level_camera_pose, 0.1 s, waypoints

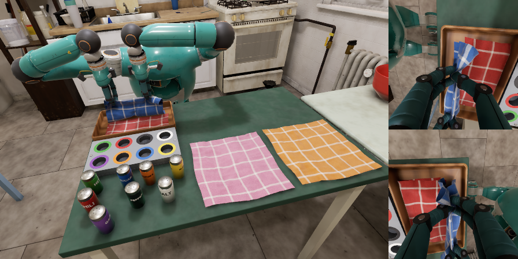R -352 381 706, -3 99 14, -20 -14 97, 0, tips 0 -7 147, 12 2 146, -12 5 148. L -219 379 732, -4 99 13, 21 14 -97, 0, tips 0 5 146, 12 -5 148, -12 -4 146. Base. Camera 480, -4 61 79, 100 6 0
R412595427497599514480486597000t500500500i500500500m500500500 L445595433496599513521514403000t500500500i500500500m500500500 B500500500

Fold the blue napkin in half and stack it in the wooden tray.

R412598423497599513479487597000t500533478i500479488m500472484 L447598430496598517521517404000t500468478i500528483m500523486 B500501500
